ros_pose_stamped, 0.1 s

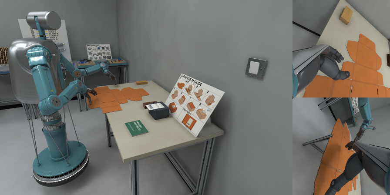R 349 -91 812, 46 -8 -88, 31 95 7, 96, tips 15 -37 106, 21 129 107, 4 130 108. L 575 232 849, -2 -94 -35, -70 -24 67, 45, tips 15 -17 124, 21 -77 126, 4 -77 125. Base. Camera 309 -1383 1366, 33 86 -40, 93 -36 1
right_pose: {position: {x: 0.3494, y: -0.0910, z: 0.8118}, orientation: {x: 0.160, y: 0.957, z: -0.002, w: 0.243}}
right_gripper: {position: 0.0960}
right_thumb: {thumb_x: 0.0154, thumb_y: -0.0366, thumb_z: 0.1061}
right_index: {index_x: 0.0212, index_y: 0.1292, index_z: 0.1072}
right_middle: {middle_x: 0.0041, middle_y: 0.1303, middle_z: 0.1084}
left_pose: {position: {x: 0.5754, y: 0.2316, z: 0.8486}, orientation: {x: 0.759, y: -0.317, z: 0.207, w: 0.530}}
left_gripper: {position: 0.0448}
left_thumb: {thumb_x: 0.0152, thumb_y: -0.0168, thumb_z: 0.1242}
left_index: {index_x: 0.0209, index_y: -0.0765, index_z: 0.1257}
left_middle: {middle_x: 0.0043, middle_y: -0.0767, middle_z: 0.1249}
base: {forward: 0.0000, left: 0.0000, turn_left: 0.000}

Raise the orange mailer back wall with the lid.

right_pose: {position: {x: 0.3366, y: -0.0752, z: 0.8110}, orientation: {x: 0.084, y: 0.959, z: 0.002, w: 0.269}}
right_thumb: {thumb_x: 0.0152, thumb_y: -0.0367, thumb_z: 0.1059}
right_index: {index_x: 0.0211, index_y: 0.1297, index_z: 0.1072}
right_middle: {middle_x: 0.0041, middle_y: 0.1300, middle_z: 0.1087}
left_pose: {position: {x: 0.5885, y: 0.2314, z: 0.8512}, orientation: {x: 0.740, y: -0.255, z: 0.231, w: 0.578}}
left_gripper: {position: 0.0451}
left_thumb: {thumb_x: 0.0153, thumb_y: -0.0166, thumb_z: 0.1242}
left_index: {index_x: 0.0209, index_y: -0.0767, index_z: 0.1259}
left_middle: {middle_x: 0.0044, middle_y: -0.0769, middle_z: 0.1249}
base: {forward: 0.0001, left: 0.0000, turn_left: 0.000}
